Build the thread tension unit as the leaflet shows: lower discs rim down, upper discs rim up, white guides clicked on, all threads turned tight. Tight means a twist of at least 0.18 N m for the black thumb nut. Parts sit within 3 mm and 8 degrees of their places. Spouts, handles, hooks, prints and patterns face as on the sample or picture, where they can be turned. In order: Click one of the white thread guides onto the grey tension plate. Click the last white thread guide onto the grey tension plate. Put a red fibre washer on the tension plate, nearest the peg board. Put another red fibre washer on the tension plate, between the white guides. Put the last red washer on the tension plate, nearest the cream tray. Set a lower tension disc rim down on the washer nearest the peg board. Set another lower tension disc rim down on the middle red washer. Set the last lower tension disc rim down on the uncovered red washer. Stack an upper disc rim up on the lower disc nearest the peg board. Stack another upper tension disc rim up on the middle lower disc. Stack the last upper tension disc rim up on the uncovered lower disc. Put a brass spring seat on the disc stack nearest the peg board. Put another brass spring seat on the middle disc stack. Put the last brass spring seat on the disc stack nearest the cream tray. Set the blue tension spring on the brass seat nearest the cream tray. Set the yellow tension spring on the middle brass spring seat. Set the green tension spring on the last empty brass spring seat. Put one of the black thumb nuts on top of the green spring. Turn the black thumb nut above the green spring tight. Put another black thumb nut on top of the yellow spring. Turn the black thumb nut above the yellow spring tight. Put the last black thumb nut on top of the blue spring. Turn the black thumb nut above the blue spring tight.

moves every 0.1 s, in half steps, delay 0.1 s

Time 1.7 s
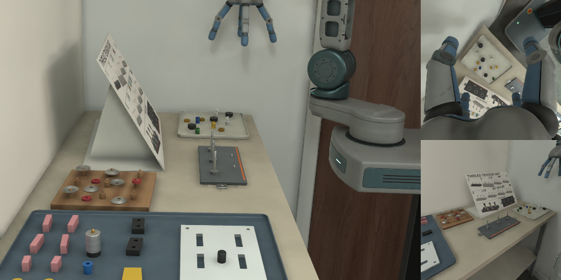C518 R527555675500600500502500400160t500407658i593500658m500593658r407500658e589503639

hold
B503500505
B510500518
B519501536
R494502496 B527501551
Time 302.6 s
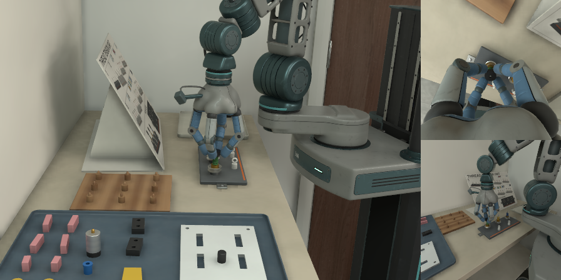C518 R509606558500600500518500598026t500477656i522500657m500522657r477500657e553503600

R500500500500398500500t500498501i504500500
R500500500500396500500m500503500
R502500501501396498500t500498501m500502500
R502500501501396498500r499500500
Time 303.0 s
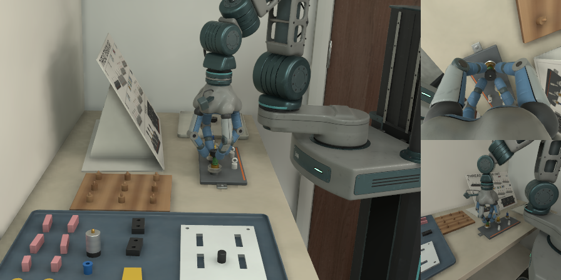C518 R509606558499600500448499586031t500475657i526500657m500525657r474500657e551503602

R500500500500394500500
R497500501500394500500
R500500500500396500500
R500500500501396498500
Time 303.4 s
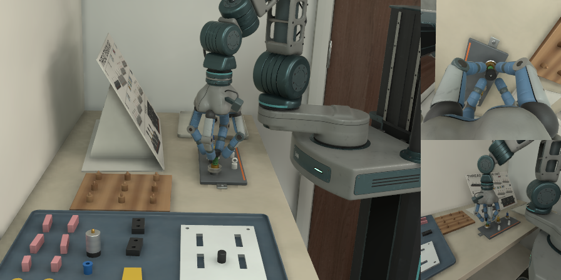C518 R509606558500600500403499525033t500474657i527500657m500526657r474500657e550503603

R500498500500394500500
R500500500500394500500
R500500500500396500500
R500500500501396498500
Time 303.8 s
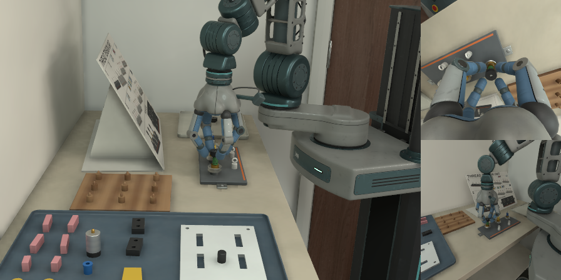C518 R509606558500600500414500449033t500474657i527500657m500526657r473500657e549503604

R500500500500394500500
R500500500500394500500
R500500500500396500500
R500500500500396500500
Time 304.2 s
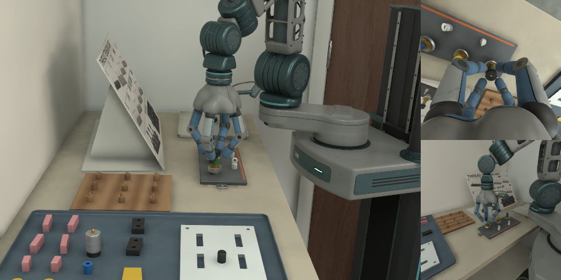C518 R509606558500600500465500406033t500474657i527500657m500526657r473500657e548503605

R500500500500394500500
R500500500500394500500
R500500500500396500500
R500498500500396500500
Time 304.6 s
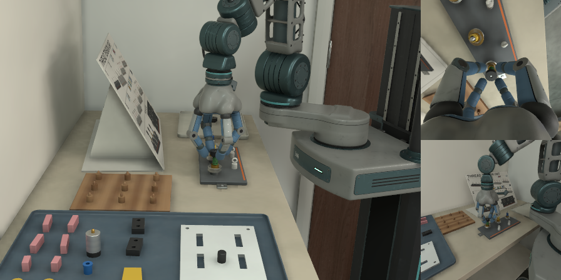C518 R509606558500600500549500413033t500474657i527500657m500526657r473500657e547503606

R500498500500396500500
R500500500500394500500
R500502500500394500500
R500500500500396500500
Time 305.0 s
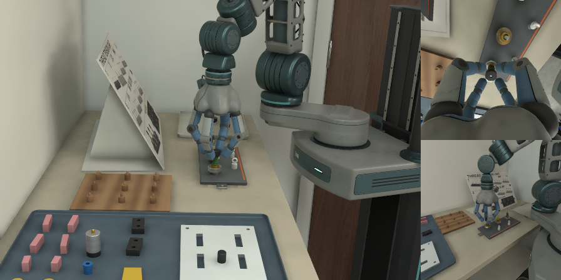C518 R509606558500600500596500472033t500474657i527500657m500526657r473500657e547503606

R500500500500402500500
R500500500499438502500
R500500500499478502500
R499498502500496500500
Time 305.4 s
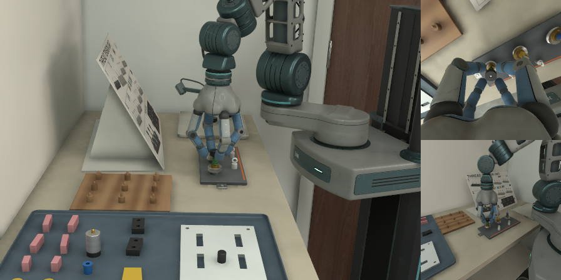C518 R509606558500600500593500536033t500474657i527500657m500526657r473500657e547503606

hold
R500500500
hold
hold
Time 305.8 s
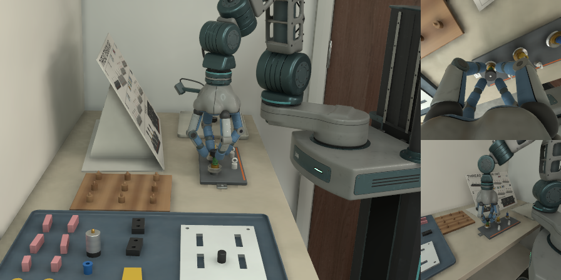C518 R509606558500600500593500538033t500474657i527500657m500526657r473500657e547503606

hold
R500502500
hold
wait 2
R500500500500506500500t500505500i496500500m500495500r505500500
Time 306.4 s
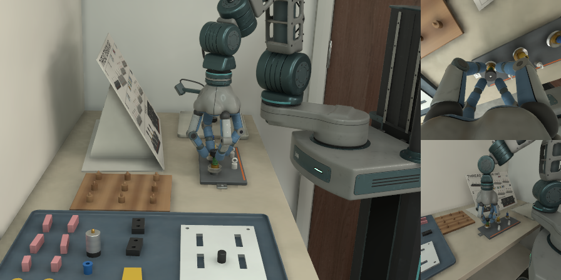C518 R509606558500600500593500538033t500474657i527500657m500526657r473500657e547503606

R500500500500514500500
R500500500500532500500t500505500i496500500m500495500r505500500
R500500500500550500500t500505500i496500500m500495500r505500500
R500500500500576500500t500505500i496500500m500495500r505500500
